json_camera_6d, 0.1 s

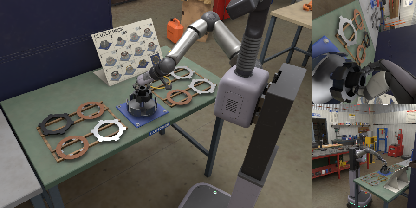R -66 -74 1360, -14 41 90, -97 13 -21, 31, tips 13 18 104, 19 61 105, 6 61 105, -8 36 47. Base. Camera 928, 2 -78 -62
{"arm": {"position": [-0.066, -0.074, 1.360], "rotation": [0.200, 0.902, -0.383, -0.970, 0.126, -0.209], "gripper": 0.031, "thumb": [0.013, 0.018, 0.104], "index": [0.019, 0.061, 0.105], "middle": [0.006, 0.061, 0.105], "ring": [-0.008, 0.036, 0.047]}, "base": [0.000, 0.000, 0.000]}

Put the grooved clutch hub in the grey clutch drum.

{"arm": {"position": [-0.068, -0.068, 1.364], "rotation": [0.196, 0.895, -0.401, -0.971, 0.119, -0.208], "gripper": 0.015, "thumb": [0.014, 0.050, 0.092], "index": [0.017, 0.043, 0.100], "middle": [0.005, 0.044, 0.098], "ring": [-0.008, 0.036, 0.047]}, "base": [0.000, 0.000, 0.000]}
